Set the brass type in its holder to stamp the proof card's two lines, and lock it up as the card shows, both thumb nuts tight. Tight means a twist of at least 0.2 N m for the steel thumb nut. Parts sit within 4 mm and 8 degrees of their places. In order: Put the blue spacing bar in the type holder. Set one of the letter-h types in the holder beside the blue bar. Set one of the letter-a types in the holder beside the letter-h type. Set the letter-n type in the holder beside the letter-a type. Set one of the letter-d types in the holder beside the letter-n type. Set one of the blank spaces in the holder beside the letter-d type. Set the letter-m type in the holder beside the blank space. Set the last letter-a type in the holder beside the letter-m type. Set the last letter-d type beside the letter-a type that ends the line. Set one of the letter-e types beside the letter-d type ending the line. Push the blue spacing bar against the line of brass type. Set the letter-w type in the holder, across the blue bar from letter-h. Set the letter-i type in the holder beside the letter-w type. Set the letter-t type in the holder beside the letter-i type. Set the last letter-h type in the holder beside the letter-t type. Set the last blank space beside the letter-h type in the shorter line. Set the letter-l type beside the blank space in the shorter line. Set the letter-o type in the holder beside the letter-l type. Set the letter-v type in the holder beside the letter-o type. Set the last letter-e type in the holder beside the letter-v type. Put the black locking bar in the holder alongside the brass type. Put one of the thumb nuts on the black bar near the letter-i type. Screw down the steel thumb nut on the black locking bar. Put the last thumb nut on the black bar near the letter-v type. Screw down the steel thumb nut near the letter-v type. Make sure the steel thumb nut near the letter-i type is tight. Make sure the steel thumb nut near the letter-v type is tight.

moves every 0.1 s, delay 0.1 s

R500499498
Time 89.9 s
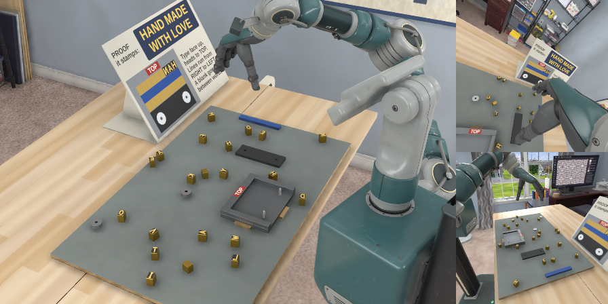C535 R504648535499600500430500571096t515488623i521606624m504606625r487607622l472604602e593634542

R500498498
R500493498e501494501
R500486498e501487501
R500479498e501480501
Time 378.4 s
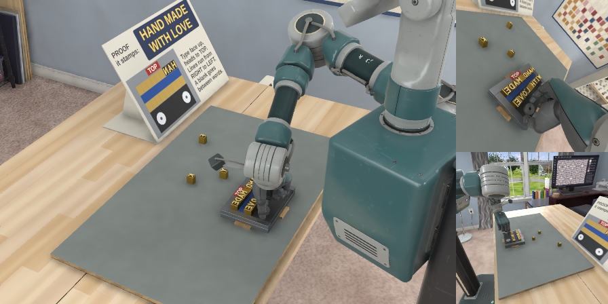C535 R519708493499600497522504597016t514525624i515569625m506544573r490540565l478539559e546626535

R500500499500487500500
R500501499501465501500l501500501
R501501498501459501500t501504500i500496500
R501500498501475501500t501506500i500494500
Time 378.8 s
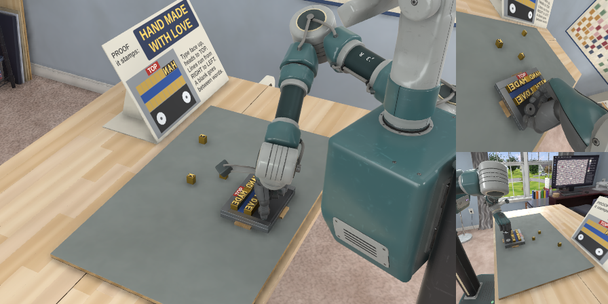C535 R519708493500600497492503600016t514525624i515569625m506543574r490540566l479539559e547624536

R500499499500492500500t501503500i500497500r500500499l500500499
Rt501508498i501493498m500500497r500500497l500500498
R500500499500513500500t501508498i501493498l501500497
R500500499500537501500t501505499i500497499m500500497r500500497
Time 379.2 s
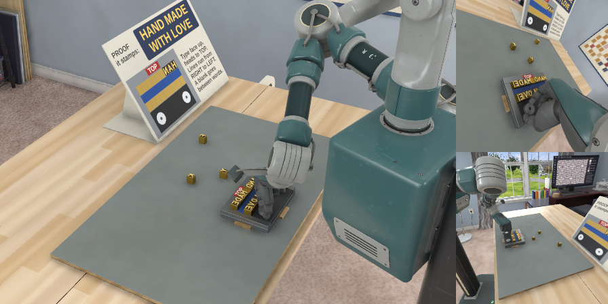C535 R519708493500600497480503598011t515528624i516564625m506544572r490540565l479539558e549621537

R500500499500555501500t501506499i500496499m500500497r500500497l501501497e489522495
R500500499500561500500t501507499m500500497r500500497
R500500499499562500500t502509498i501494498m500500497r500500497l500500498e496509497
R501500499499563500500t503510498i501492498m500500497r500500497l500500498e502504501
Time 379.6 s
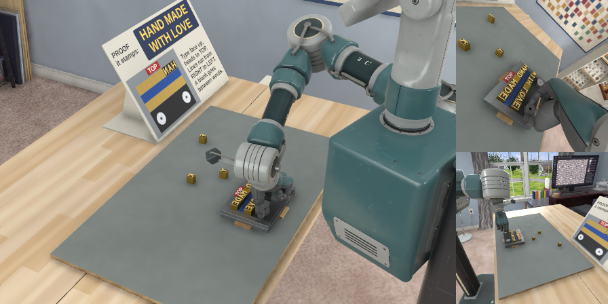C535 R519709493497600498551504586011t514528624i516564625m506544569r490540561l479540555e545629535

R500499498500550500500t501505499i500496499m500500499r500500499l500500499
R500499499500527500500t500499500i499500500m500500502r500500501l500500501
R500500499500495500500t500498500i500501500m500500502
R500500499500465500500t500498500i500502500
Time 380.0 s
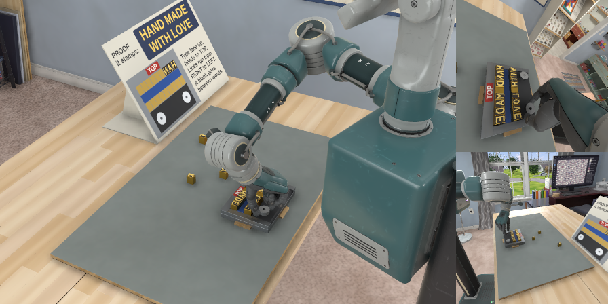C535 R519708493496600499589504546012t513527624i515565625m506543568r490539560l479540554e547630536

R500499498500446500500t501499500
R500499498501439500500t500499500e496480495
R500499499501438500500t501498500i500501500m500500502r500500502l500500502
R499500499501438499500
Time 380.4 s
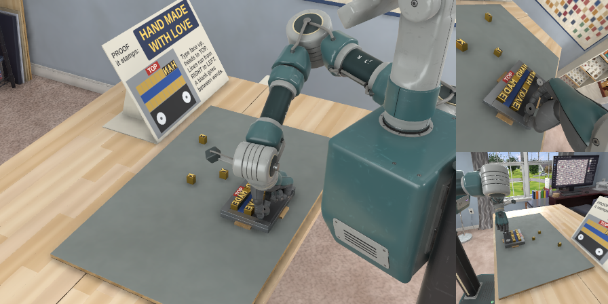C535 R519708493497600497534504594014t514526624i515567625m506544569r490540561l479540555e545626534

R500500499501452499500t501505500i499498500m500500505r500501505l500500504
R500499498501475500500t501505500
hold
R500500499500499500500t500498500i500497500e503502503
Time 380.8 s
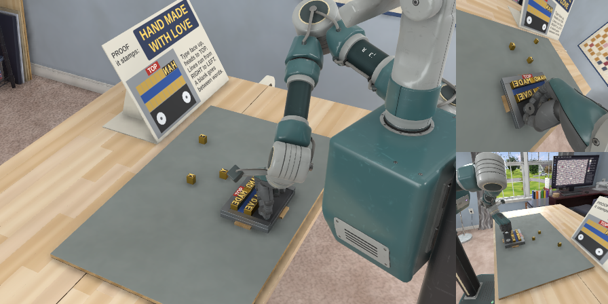C535 R519708493500600497479503598012t515527624i515566625m506543573r490540566l478539559e548618535

R500500500500513500500t500498500i500499500e499511501
R500500500500536501500t501506499i501496499r500500499
R500500498500555501500t501513497i501492498m500500497r500500497l501500498
R500500498499561500500t502517496i502488497
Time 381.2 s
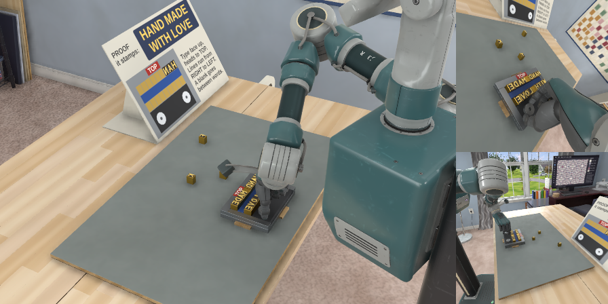C535 R519708493498600497510503599012t515527624i515564625m506543574r490540566l478539559e547622535

R500500498499562500500m500500497r500500497l501500497
R501500499500562500500i502488496m500500497r500500497
R501500499500550500500t502507498i501494498m500500499r500500499l500500499e507512506
R500500499500527500500t500499500i499500500m500500501r500500501l500500501
